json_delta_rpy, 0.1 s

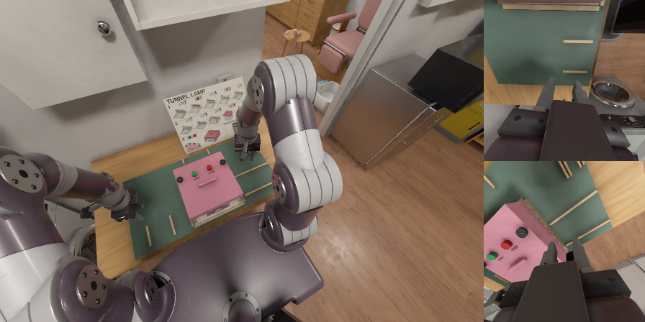R 376 -243 199, 0 0 -100, -42 -91 0, 32. L 350 210 177, 1 1 -100, -98 17 -1, 36. Base. Camera 4 -32 830, 48 -25 -84, -45 -89 0

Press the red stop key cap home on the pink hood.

{"right": {"position": {"x": -0.9, "y": -0.1, "z": -0.3}}}
